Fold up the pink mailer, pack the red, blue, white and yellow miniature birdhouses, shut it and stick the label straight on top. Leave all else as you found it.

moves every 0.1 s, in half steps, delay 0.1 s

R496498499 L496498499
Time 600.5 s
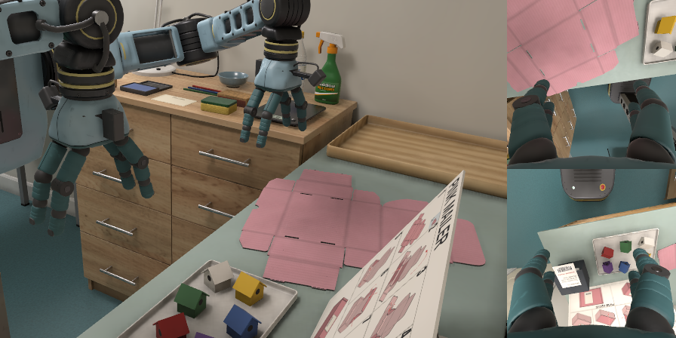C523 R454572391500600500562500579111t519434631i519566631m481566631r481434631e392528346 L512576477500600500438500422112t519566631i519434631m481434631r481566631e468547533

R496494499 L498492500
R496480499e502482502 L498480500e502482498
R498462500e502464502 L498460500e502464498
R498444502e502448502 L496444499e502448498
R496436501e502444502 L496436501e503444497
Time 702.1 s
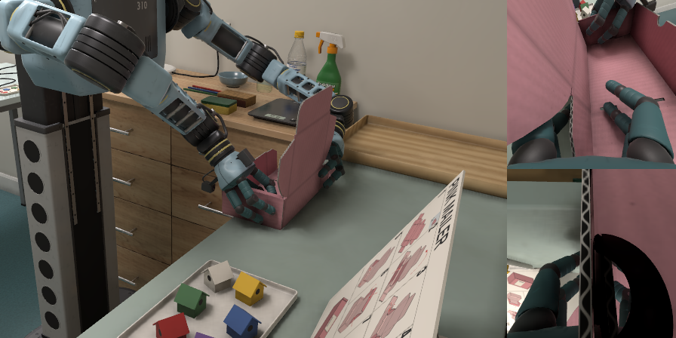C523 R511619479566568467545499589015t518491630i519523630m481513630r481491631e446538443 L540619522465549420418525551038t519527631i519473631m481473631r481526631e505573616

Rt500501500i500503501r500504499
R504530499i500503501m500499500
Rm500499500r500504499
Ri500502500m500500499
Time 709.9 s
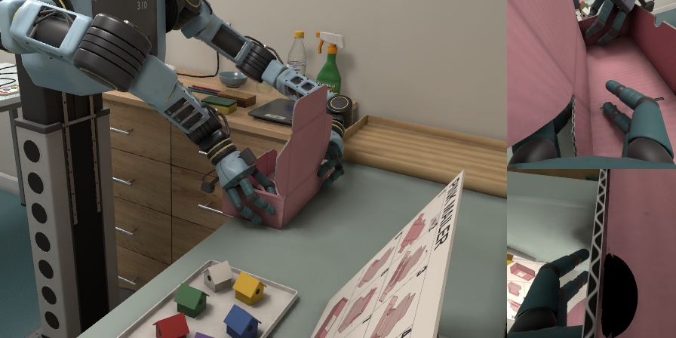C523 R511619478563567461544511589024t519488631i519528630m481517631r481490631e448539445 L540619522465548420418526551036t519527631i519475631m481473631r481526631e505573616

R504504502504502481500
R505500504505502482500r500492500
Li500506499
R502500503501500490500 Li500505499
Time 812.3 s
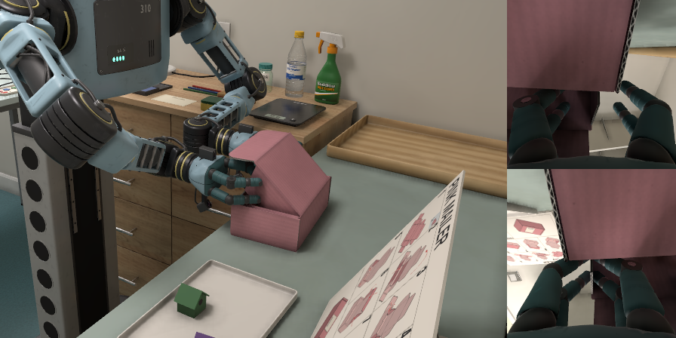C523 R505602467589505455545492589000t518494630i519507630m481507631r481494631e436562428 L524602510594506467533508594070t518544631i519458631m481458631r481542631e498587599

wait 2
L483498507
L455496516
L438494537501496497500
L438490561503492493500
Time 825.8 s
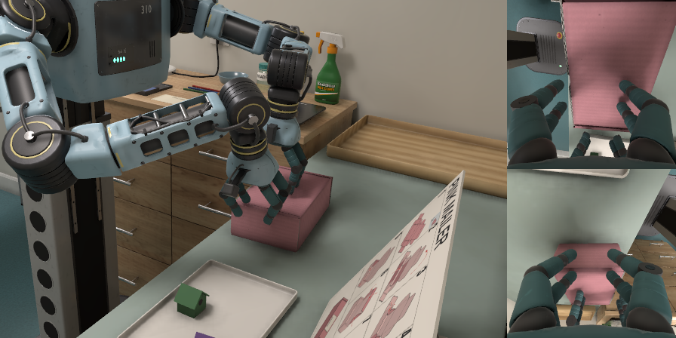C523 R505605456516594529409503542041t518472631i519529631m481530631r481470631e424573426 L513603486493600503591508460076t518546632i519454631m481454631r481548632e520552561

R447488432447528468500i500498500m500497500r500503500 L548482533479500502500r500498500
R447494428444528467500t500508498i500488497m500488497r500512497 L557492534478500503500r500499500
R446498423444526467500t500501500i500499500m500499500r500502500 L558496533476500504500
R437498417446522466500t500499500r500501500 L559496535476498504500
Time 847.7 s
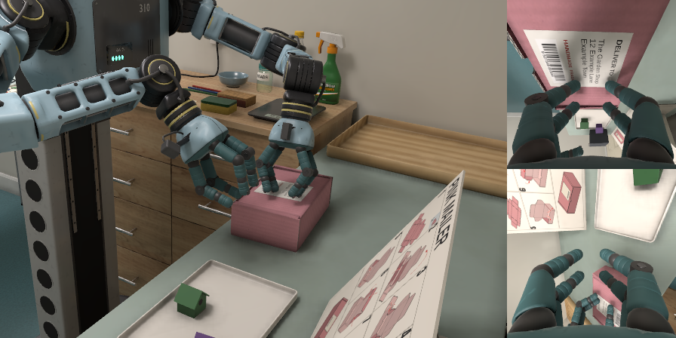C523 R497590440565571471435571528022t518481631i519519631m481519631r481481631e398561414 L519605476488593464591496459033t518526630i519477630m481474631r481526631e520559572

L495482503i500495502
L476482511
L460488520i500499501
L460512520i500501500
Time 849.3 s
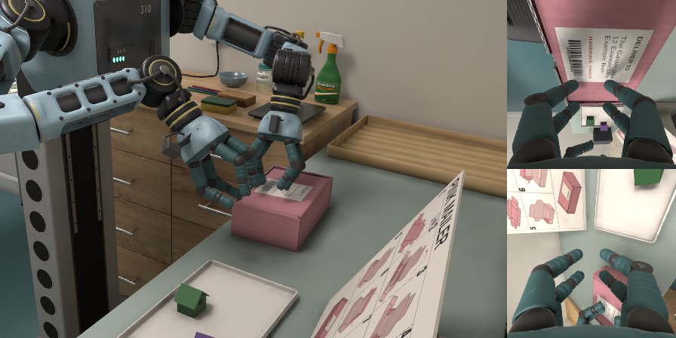C523 R497590440565571471435571528022t518481631i519519631m481519631r481481631e398561414 L513602479488593464591497459035t519525631i519474631m481474631r481526631e521558575

hold
hold
hold
R495498503
hold
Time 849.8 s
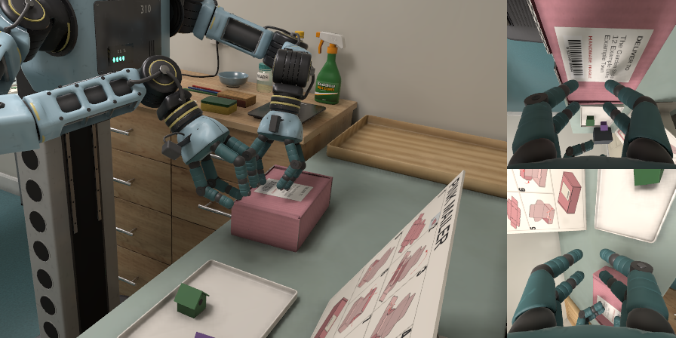C523 R497590440565571471435571529022t518481631i519519631m481519631r481481631e398561414 L513602479487593464591497459035t519526631i519474631m481474631r481526631e521558575

hold
hold
hold
R497494495t500489500i500512500m500511500r500488501 L509476520t499512500i500489500m500488500r500512500
R492490488t500477500i500523500m500523500r500476501 L518456541t499523500i500477500m500476500r500524500
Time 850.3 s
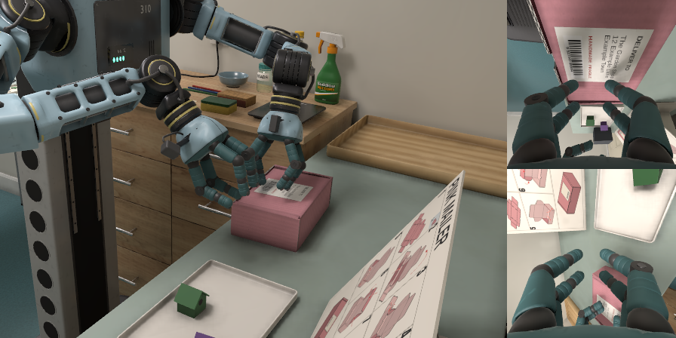C523 R497590440564571471435571529023t518480631i519519632m481520631r481481631e398561414 L513602479487593464591497459036t519526631i519474631m481474631r481526631e521558575

R489484483t500467499i500534499m500534499r500466500 L534446569t500527500i500473500m500473500r500527500
R489484483t500475499m500527499 L544450586
R491484482i500517499m500517499 L551458598
R491484482t500495500 L555462603i500495499
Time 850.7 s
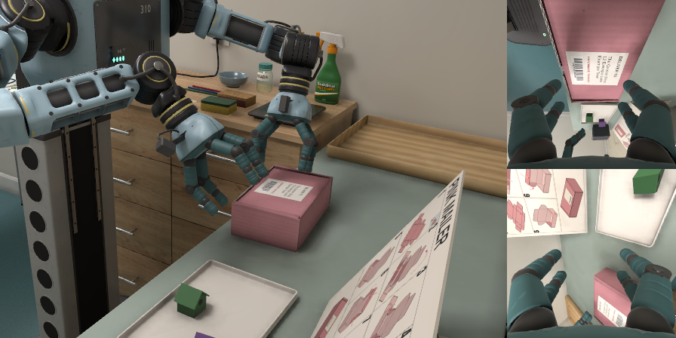C523 R496587437565571471435571528085t518448631i519550631m481550631r481450632e396558413 L518594489488592464591496459088t519553632i519449632m481449632r481551631e522555583

R489484481 L556464605r500502500
R491484482 L554464606
R493488486 L554464606e480470585
L554466606e477468581
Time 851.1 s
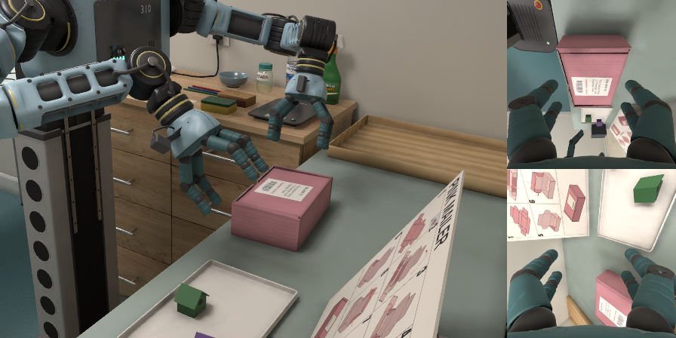C523 R494585434565571471435571528092t518446631i519554631m481554631r481446631e393556413 L528588506488592464591496459093t519555631i519446631m481446631r481554631e521551599

L556466605
R498500501 L552468600
L537476574
L520486540
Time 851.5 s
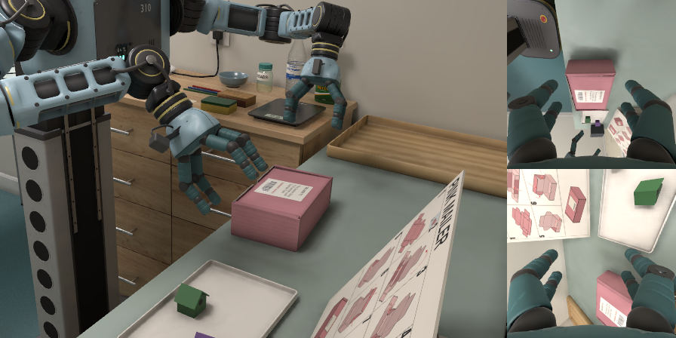C523 R494585433565571471435571528092t518446631i519554631m481554631r481446631e392555412 L537583523488592464591496459093t519555631i519446631m481446631r481554631e516546612

hold
hold
hold
hold
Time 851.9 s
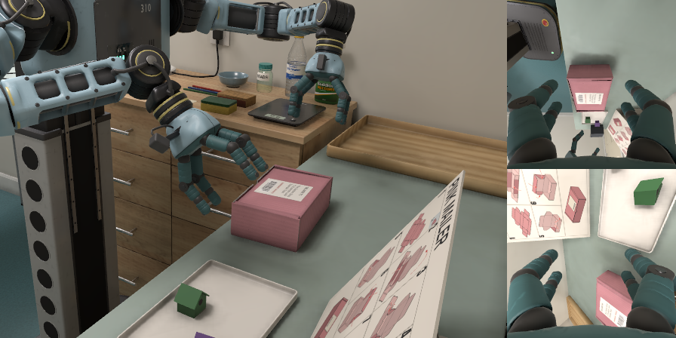C523 R494585433564571471435571528092t518446631i519554631m481554631r481446631e392555412 L538582526487592464591497459093t519555631i519446631m481446631r481554631e515545615

hold
hold
hold
hold
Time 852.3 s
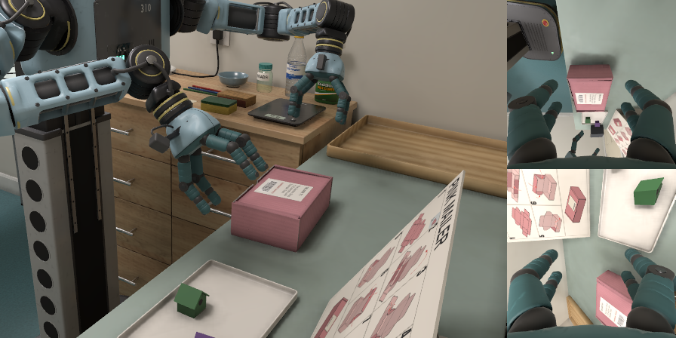C523 R494585433564571471435571528092t518446631i519554631m481554631r481446631e392555412 L538582526487593464591497459093t519555631i519446631m481446631r481554631e515545615

hold
hold
hold
hold
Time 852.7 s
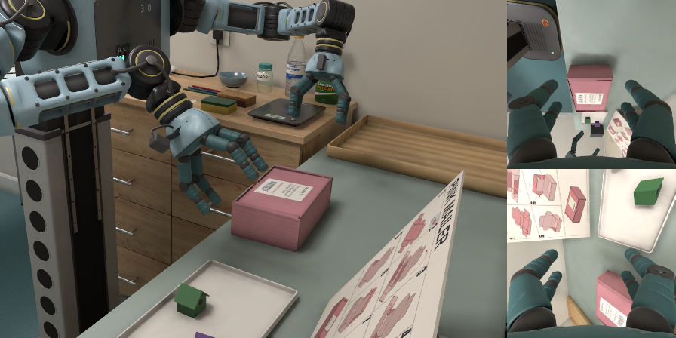C523 R494585433564571471435571528092t518446631i519554631m481554631r481446631e392555412 L538582526487593464591497459093t519555631i519446631m481446631r481554631e515545615

done
